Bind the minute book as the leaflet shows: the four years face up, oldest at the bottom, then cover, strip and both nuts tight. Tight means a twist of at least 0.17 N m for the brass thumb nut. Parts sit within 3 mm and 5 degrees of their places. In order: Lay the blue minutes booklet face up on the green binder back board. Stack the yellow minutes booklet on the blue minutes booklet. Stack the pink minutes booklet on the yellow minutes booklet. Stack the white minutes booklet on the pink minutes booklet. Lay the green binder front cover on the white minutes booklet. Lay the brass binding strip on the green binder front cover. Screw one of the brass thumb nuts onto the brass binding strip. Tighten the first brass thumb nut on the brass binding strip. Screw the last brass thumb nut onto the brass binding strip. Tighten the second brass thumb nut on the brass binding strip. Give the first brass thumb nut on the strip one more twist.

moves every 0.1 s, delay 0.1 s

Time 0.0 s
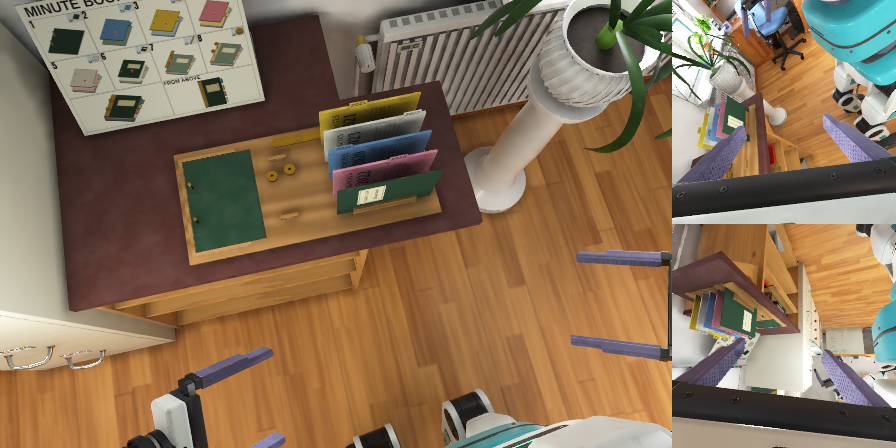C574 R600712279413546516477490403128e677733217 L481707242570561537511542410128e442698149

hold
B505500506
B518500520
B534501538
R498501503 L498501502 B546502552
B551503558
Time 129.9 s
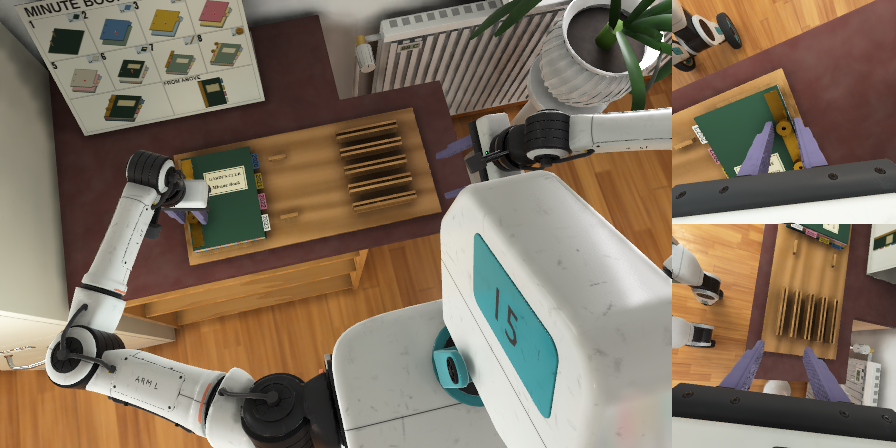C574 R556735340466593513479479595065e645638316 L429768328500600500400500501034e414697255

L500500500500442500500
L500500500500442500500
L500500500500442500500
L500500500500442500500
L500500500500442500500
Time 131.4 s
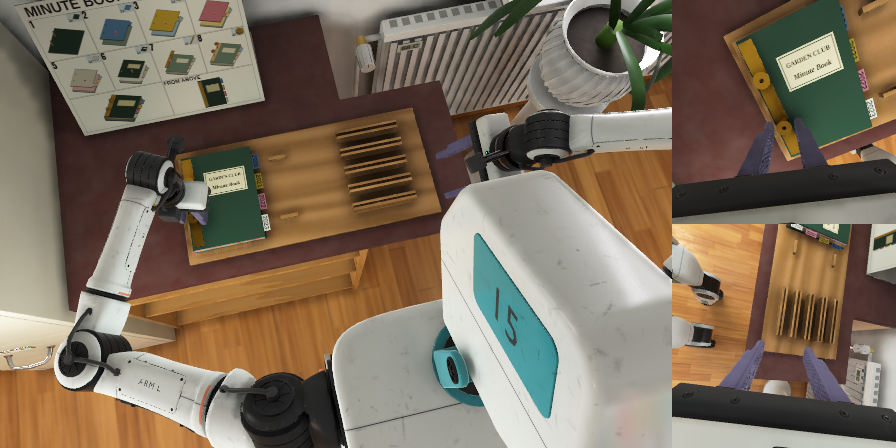C574 R556735340466593513479479595065e645638316 L429767328501600500600499505034e415701254

L500500500500442501500
L500500500500442501500
L500500500500442500500
L500500500499442500500
L500500500499442500500
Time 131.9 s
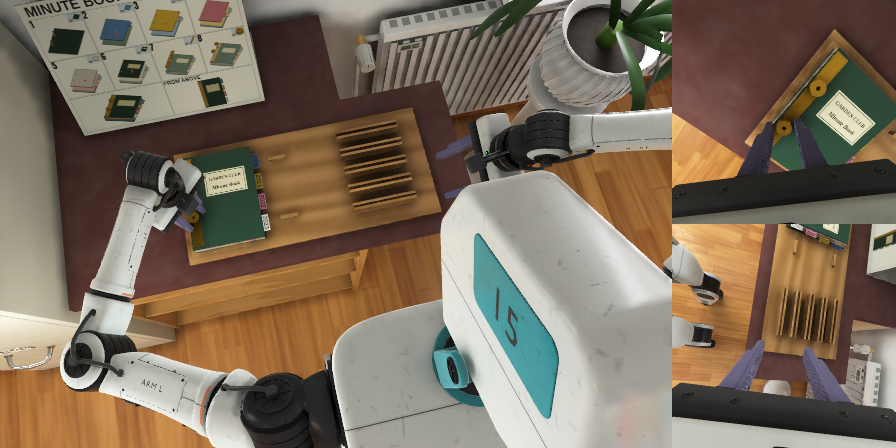C574 R556735340466593513479479595065e645638316 L429768328501600500540499591034e416703254

L501500500499442500500
L500500500500441501500
L499500500500441501500
L500500500499446500466
L500500500499466500500
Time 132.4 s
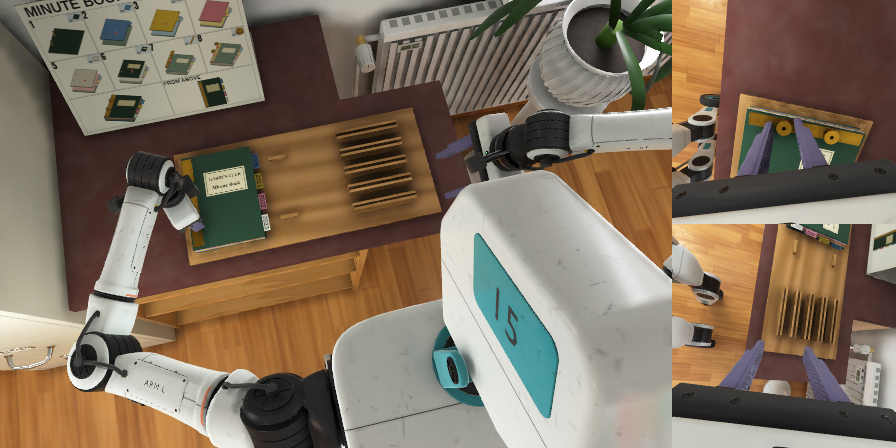C574 R556735340466593513479479595065e645638316 L429768328500600500437500577034e417706254

hold
hold
hold
hold
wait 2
L500500500501524500500
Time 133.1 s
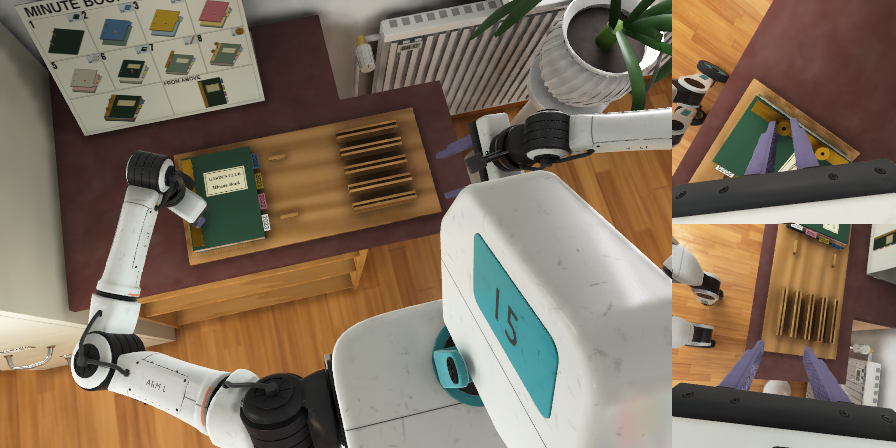C574 R556735340466593513479479595065e645638316 L429768328500600500417501555022e418707254

L500500500501549500500
L500500500500558500500
L500500500500558500500
L500500500500558499500
L500500500500558499500
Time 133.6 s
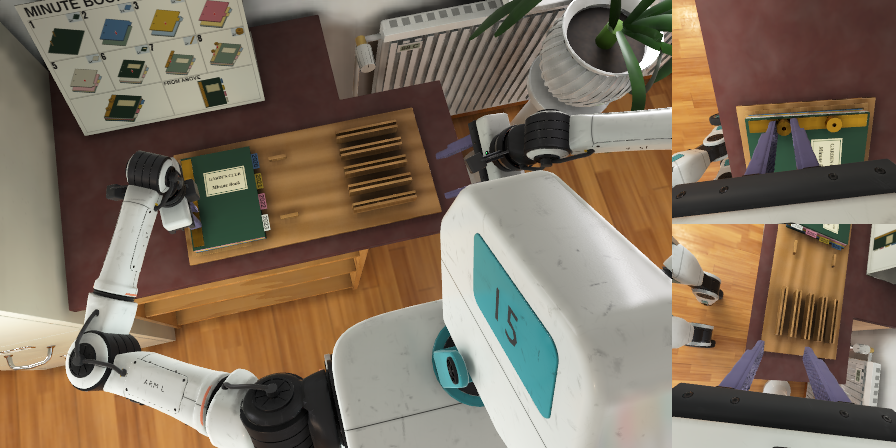C574 R556735340466593513479479595065e645638316 L429768328500600500481500598022e417705254

L500500500500558499500
L500500500501558499500
L500500500501558499500
L500500500501559500500
L500500500501559499500
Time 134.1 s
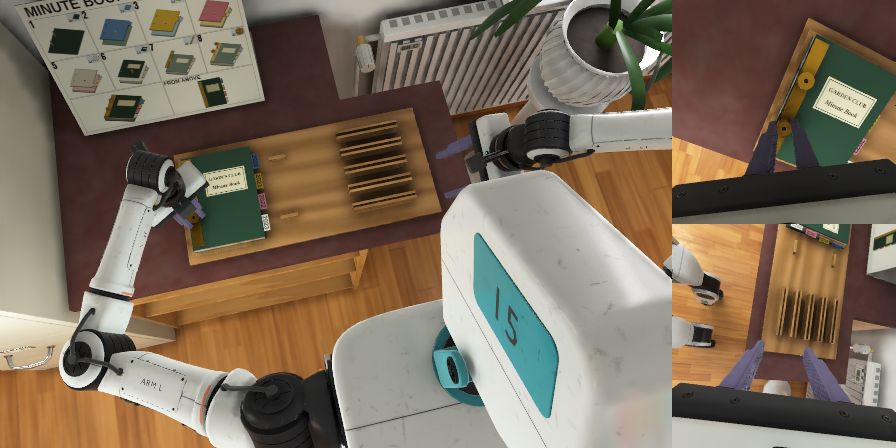C574 R556735340466593513479479595065e645638316 L429768328500600500585500553022e415702254

L500500500500558499500
L500500499500558499500
L500500499500556499500
L500500499500542499500
L500500499500528499500
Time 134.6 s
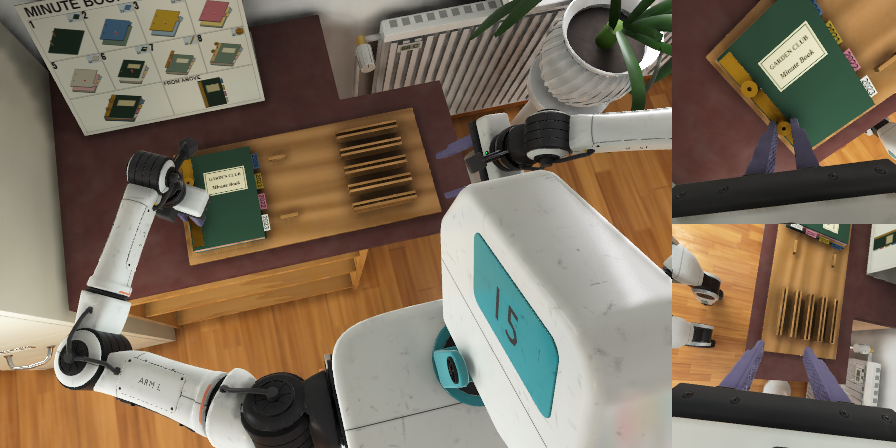C574 R556735340466593513479479595065e645638316 L429768328500600500591500459022e415700254

L500500500500521499500
L500500500500519500500
L500500500500519500500
L500500499500522500500
L500500499500535499500
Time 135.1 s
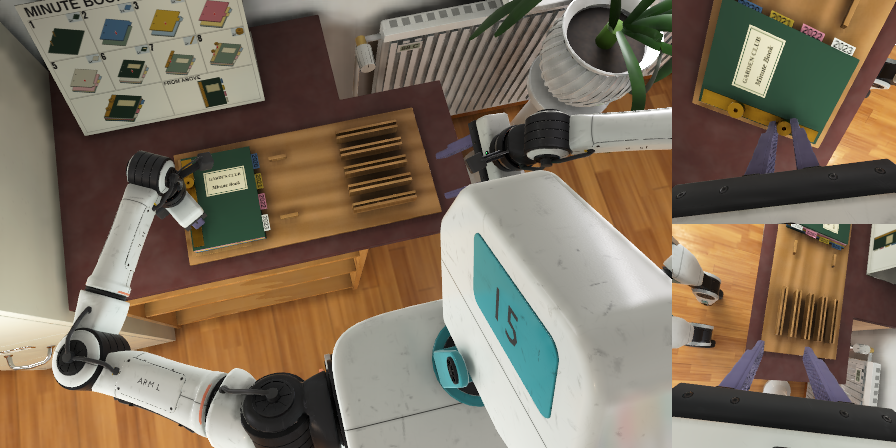C574 R556735340466593513479479595065e645638316 L429768328500600500565500424022e415700254

L500500500500550499500
L500500500500557500500
L500500500500558500500
L500500500500558499500
L500500500500558499500
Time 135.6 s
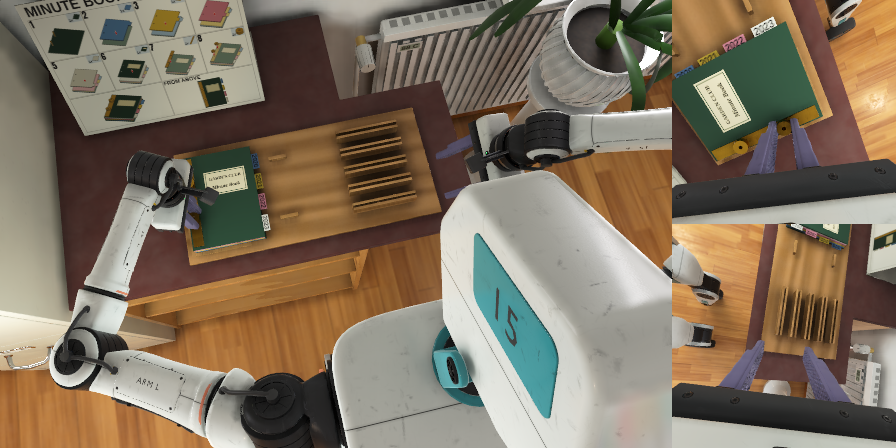C574 R556735340466593513479479595065e645638316 L429768328500600500482500402022e414698254

L500500500500559500500
L500500500501559500500
L500500500501558499500
L500500500500554499512
L500500500500534500500
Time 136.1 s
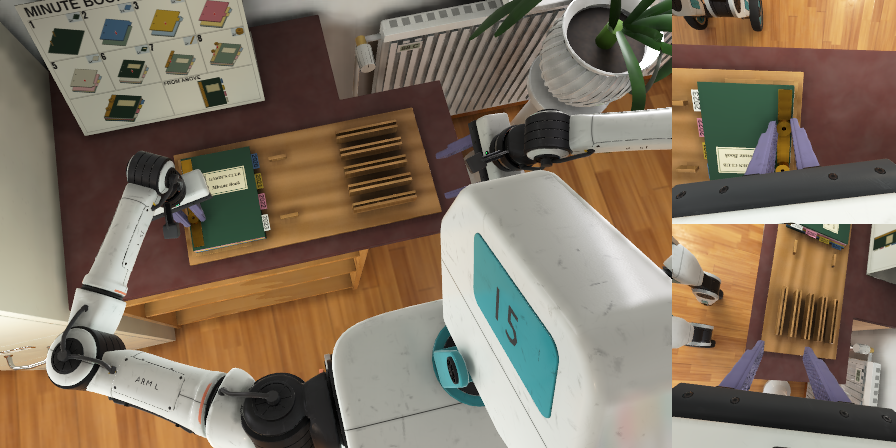C574 R556735340466593513479479595065e645638316 L429768328500600500404500472022e414697254

L500500500500512500500
hold
hold
hold
L500500500500477500500
L500500500500453500500
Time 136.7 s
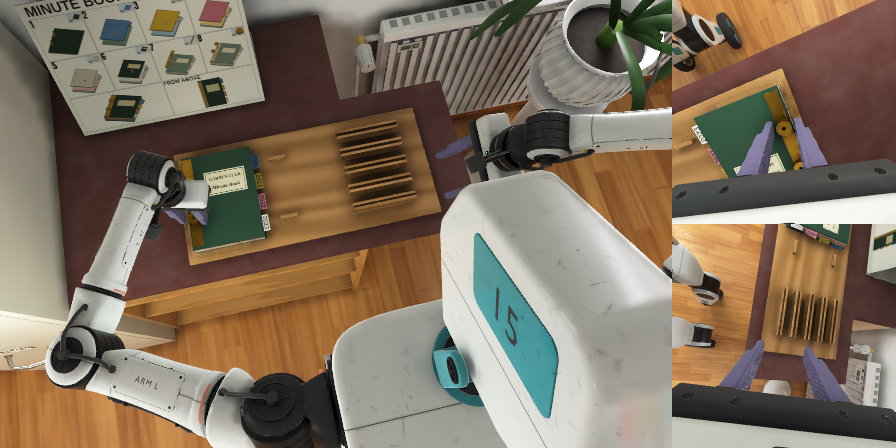C574 R556735340466593513479479595065e645638316 L429768328500600500400500501034e414697255

L500500500500444500500
L500500500500444500500
L500500500500444500500
L500500500500444500500
L500500500500444500500
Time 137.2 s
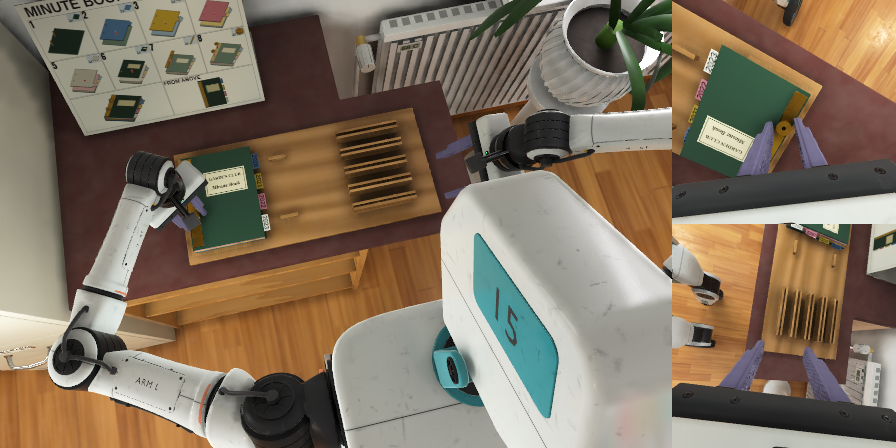C574 R556735340466593513479479595065e645638316 L429768328501600500443500418034e414698254

L500500500499444500500
L500500500499444500500e500500501
L500500500500444501500
L500500500500444501500
L500500500500444500500
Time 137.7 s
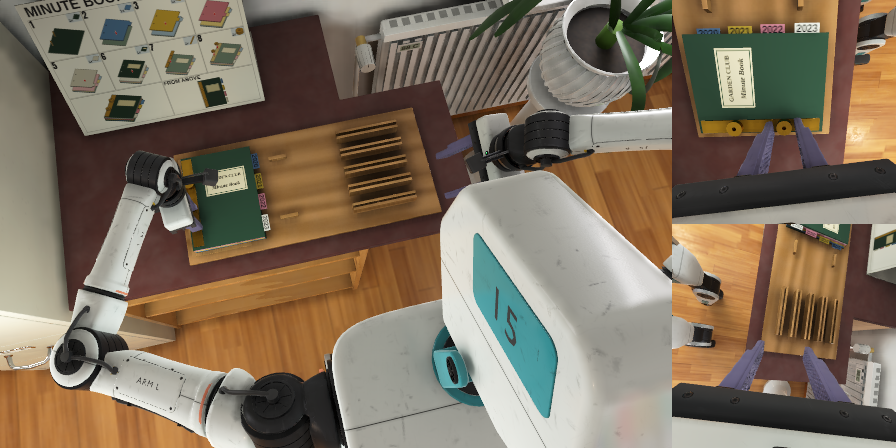C574 R556735340466593513479479595065e645638316 L429768328500600500543500410034e414699254

L500500500500444500500
L500500500500444500500
L501500500500444500500
L500500500499444500500
L500500501499444500500
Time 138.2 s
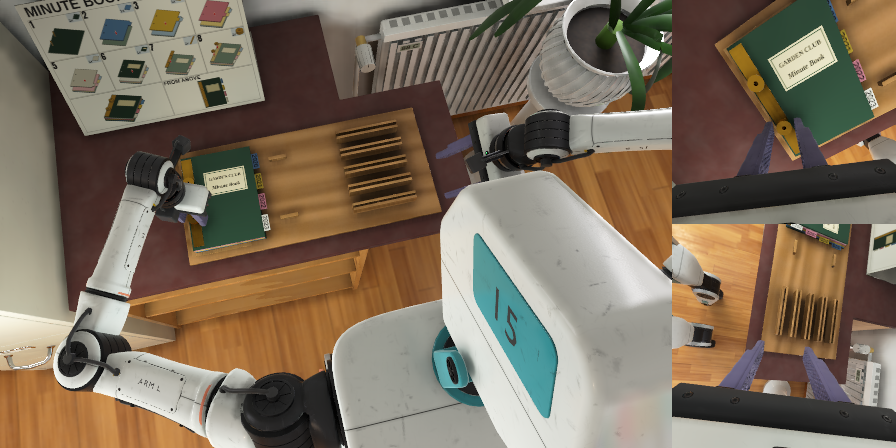C574 R556735340466593513479479595065e645638316 L429768328501600500600499493034e415701254

L500500500500444501500
L500500500500444501500
L500500500500444500500
L500500500499444500500
L500500500499444500500
